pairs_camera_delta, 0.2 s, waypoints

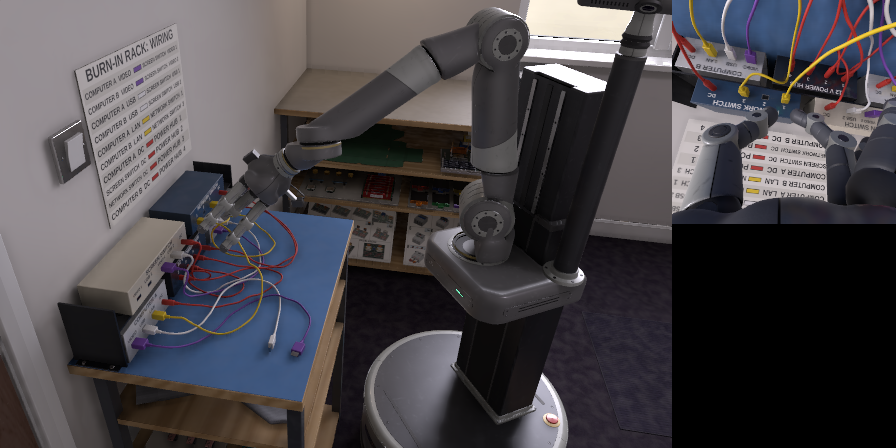R -246 -42 1209, -76 45 46, -11 61 -79, 16, tips 0 -20 175, 30 125 157, 0 19 177, -30 122 159. Base. Camera 756, 3 -85 -52

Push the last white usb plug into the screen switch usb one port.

position x=+14 y=-3 z=-5 rotation rx=-1.6 ry=+3.5 rz=-3.2 grip=+2 thumb thumb_x=+0 thumb_y=-1 thumb_z=+0 index index_x=+0 index_y=+1 index_z=+0 middle middle_x=+0 middle_y=+1 middle_z=+1 ring ring_x=+0 ring_y=+2 ring_z=-2 | base forward=+0 left=+0 turn_left=+0.0
